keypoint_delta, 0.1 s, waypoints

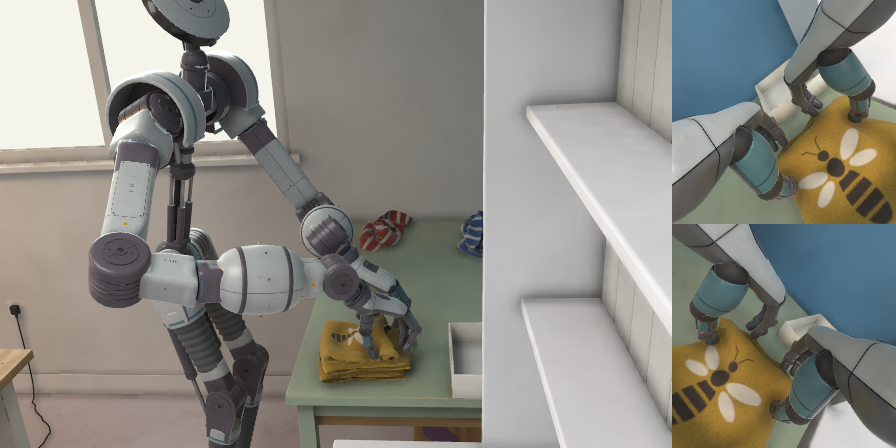R 66 838 1398, 4 100 0, 93 -4 36, 56, tips 22 20 153, 30 96 154, 6 96 155. L 56 834 1524, 6 100 1, -97 5 23, 56, tips 21 -19 153, 30 -96 155, 6 -96 154. Base. Camera 1685, -2 35 94, 100 7 0

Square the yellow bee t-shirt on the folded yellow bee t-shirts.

R500500501506500503487502495t500505500i500494500m500494500 L506500499498497498477505502t500495500i500506500m500506500 B500500500
